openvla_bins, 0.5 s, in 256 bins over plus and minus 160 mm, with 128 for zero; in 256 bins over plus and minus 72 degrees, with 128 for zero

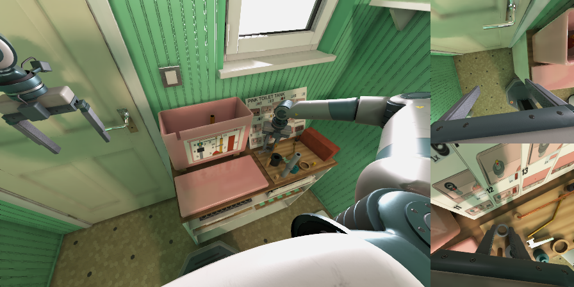R 306 24 825, 0 66 75, 96 20 -18, 36. L -417 -2 448, 0 67 74, 94 -25 23, 128. Base. Head -20 48. Camera 1468, 0 -67 -75

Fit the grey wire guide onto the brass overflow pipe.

129 122 121 128 128 128 53 128 128 128 128 128 128 255 128 128 128 128 128
